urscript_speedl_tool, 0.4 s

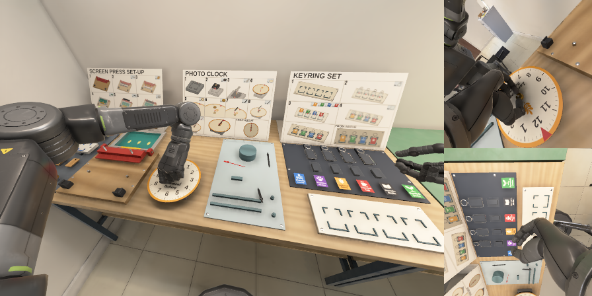R 442 282 252, -56 50 66, 33 87 -38, 10, tips 15 35 124, 23 59 125, 6 59 125, -10 41 66, -22 39 60. L -174 413 304, -1 100 -3, 41 3 91, 5, tips 18 -33 106, 18 -60 108, 7 -45 63, -10 -43 56, -22 -42 51. Base. Head 10 32. Camera 1255, -2 67 74, 100 3 0

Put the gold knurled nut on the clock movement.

speedl(in_tool([0.000, 0.001, -0.001, 0.00, 0.00, 0.00]), a=5) # right
rq_move(230) # right
set_thumb([0.000, 0.000, 0.000]) # right
set_index([0.000, 0.000, 0.000]) # right
set_middle([0.000, 0.000, 0.000]) # right
set_ring([0.000, 0.000, 0.000]) # right
set_little([0.000, 0.000, 0.000]) # right
speedl(in_tool([-0.001, 0.001, -0.002, 0.00, -0.02, -0.34]), a=5) # left
rq_move(230) # left
set_thumb([0.002, 0.016, 0.003]) # left
set_index([-0.001, -0.018, 0.004]) # left
set_middle([0.000, 0.000, 0.000]) # left
set_ring([0.000, 0.000, 0.000]) # left
set_little([0.000, 0.000, 0.000]) # left
set_base([0.000, 0.000, 0.000])
set_head([0.00, 0.00])
